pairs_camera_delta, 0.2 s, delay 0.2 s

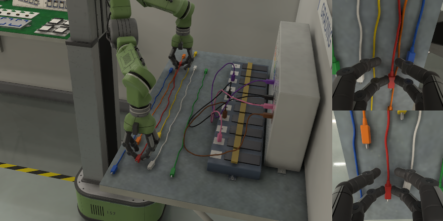R -80 131 1227, -2 85 53, 97 14 -19, 23, tips 19 -19 147, 18 20 147, -18 11 145, -18 -10 145. L 69 -204 1740, -1 84 55, -98 -11 14, 23, tips 18 20 147, 18 -19 147, -18 -3 145, -18 19 145. Base. Camera 816, 2 -83 -55

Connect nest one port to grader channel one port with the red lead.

R: position x=+44 y=-43 z=-29 rotation rx=-6.4 ry=-4.0 rz=-5.2 grip=+1 thumb thumb_x=+0 thumb_y=+0 thumb_z=+0 index index_x=+0 index_y=+0 index_z=-1 middle middle_x=+0 middle_y=-50 middle_z=-44 ring ring_x=+0 ring_y=+49 ring_z=-45 | L: position x=+40 y=-34 z=-44 rotation rx=-11.4 ry=-3.6 rz=-6.8 grip=+1 thumb thumb_x=+0 thumb_y=+0 thumb_z=+0 index index_x=+0 index_y=+0 index_z=+0 middle middle_x=+0 middle_y=+47 middle_z=-46 ring ring_x=+0 ring_y=-53 ring_z=-42 | base forward=+0 left=+0 turn_left=+0.0
